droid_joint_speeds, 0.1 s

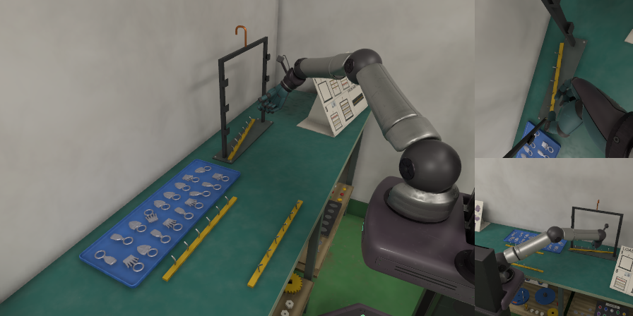R joints 52 70 11 37 31 61 45, 662 -419 948, 57 72 -38, 24 -60 -77, 15, tips 17 26 106, 18 68 108, 6 44 74, -10 41 66, -22 39 59. Torso joints 675. Base. Camera 148 719 1496, 40 -74 -54, -89 -46 -1

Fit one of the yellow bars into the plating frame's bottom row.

[-0.12, 0.14, 0.00, -0.27, -0.27, -0.07, -0.98, 0.84, 0.000, 0.000, 0.000, 0.000, 0.000, 0.000, 0.000, 0.000, 0.000, 0.000, 0.000, 0.000, 0.000, 0.000, 0.000, 0.000, 0.000, 0.000, 0.00]
